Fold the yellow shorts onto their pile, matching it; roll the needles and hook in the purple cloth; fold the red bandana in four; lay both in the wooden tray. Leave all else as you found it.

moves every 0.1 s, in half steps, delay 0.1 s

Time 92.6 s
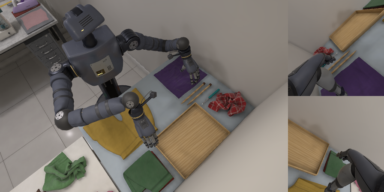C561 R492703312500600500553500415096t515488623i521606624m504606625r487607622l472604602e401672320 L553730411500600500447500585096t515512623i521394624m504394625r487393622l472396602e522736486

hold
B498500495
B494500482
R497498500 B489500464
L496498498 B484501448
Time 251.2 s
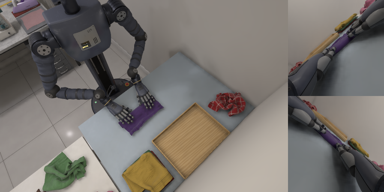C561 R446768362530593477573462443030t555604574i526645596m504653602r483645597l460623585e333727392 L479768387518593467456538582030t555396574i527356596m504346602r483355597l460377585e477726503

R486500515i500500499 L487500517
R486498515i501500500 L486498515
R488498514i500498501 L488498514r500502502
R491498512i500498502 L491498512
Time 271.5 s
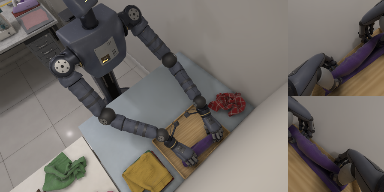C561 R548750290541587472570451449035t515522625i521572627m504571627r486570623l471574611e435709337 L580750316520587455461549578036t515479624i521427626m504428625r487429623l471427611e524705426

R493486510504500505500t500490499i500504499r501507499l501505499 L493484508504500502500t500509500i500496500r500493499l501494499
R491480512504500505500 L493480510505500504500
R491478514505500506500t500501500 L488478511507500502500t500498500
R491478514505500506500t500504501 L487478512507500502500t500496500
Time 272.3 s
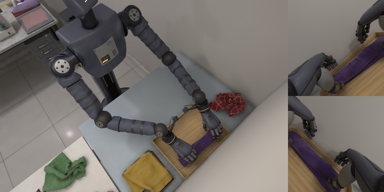C561 R544742295534591477574459446051t515514625i521579625m504579626r487580621l472582610e430709333 L576742321517591463459541581051t515486624i521421625m504421626r487420622l472418609e524708431

R488480514502500503500 L486480515504500502500
R486482518505500504500 L486482518
R486482518 L486482518504500502500
R486484515502500503500 L485484516504500502500
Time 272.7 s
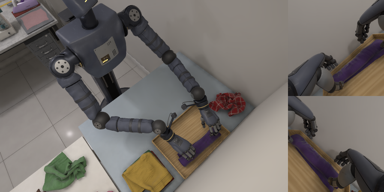C561 R541738298532593480575462445050t515514625i521579625m504579626r487580621l472582610e428710332 L573738325516592465458538583050t515486624i521421625m504421626r487420622l472418609e525709435

R486484515 L486484515504500502500
R488486514502500503500 L488488514504500502500
R490490513 L490490513
R493492510501500502500 L490492510501500502500
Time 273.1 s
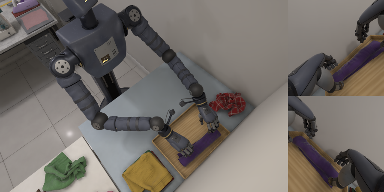C561 R538735301530594481576465445050t515514625i521579625m504579626r487580621l472582610e426711332 L570735328514594468458535584050t515486624i521421625m504421626r487420622l472418609e525710438

R494494509501500502500 L493494508
R496496505 L496496505
R497498502 L498498504
hold
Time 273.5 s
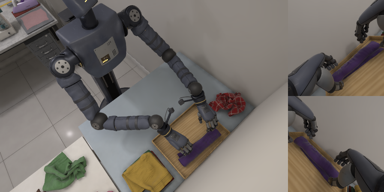C561 R537734303529594481576465445050t515514625i521579625m504579626r487580621l472582610e425711332 L569734330514594468458535584050t515486624i521421625m504421626r487420622l472418609e525711440

hold
R495496506t500499500i500502500m500502500r500502500l500501500 L508498507504500502500t500498500i500502500m500502500r500502500l500501500
R487492512500498503500t500495500i500505500m500505500r500505500l500504500e488500491 L516494518507498502500t500495500i500505500m500505500r500505500l500504500
R474488522l500504500e478504491 L531490535510494503500l500504500
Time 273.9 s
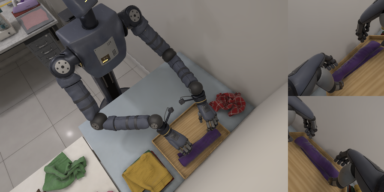C561 R536734304529594481576466445052t515513625i521580625m504580626r487581621l472583610e424711332 L570734331513594470457533584049t515485624i521422625m504421626r487421622l472419609e525710440

R463482530500498503500l500503500 L540488545512492506500t500496500i500502500m500501500l500503500
R456480535501496504500 L548488552515490507500t501488498i500506499m500503499
R453480537 L548492554515490507500t500498500i500502500m500502500l500501500
R449480535502496503500 L549496553515490507500t500502500i500499500m500501500
